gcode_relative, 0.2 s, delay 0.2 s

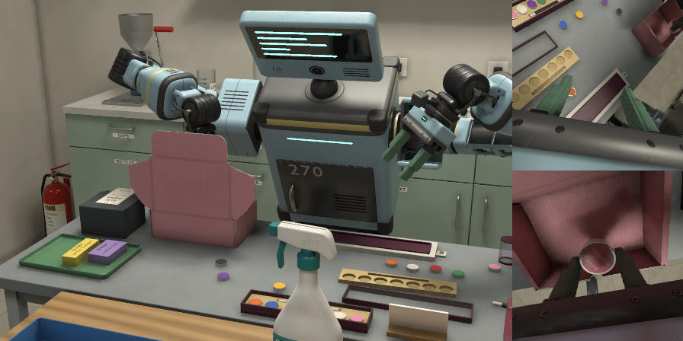R 383 -233 968, 0 0 -100, -1 -100 0, 50. L 447 233 1104, 20 -58 -79, -79 -57 22, 70. Base. Camera 1773 400 1514, -90 -32 -31, -33 94 -1

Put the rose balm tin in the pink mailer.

T1 G91 G1 X0.2 Y0.4 Z-20.1 A-0.1 B-0.2 C0.0 S45.4
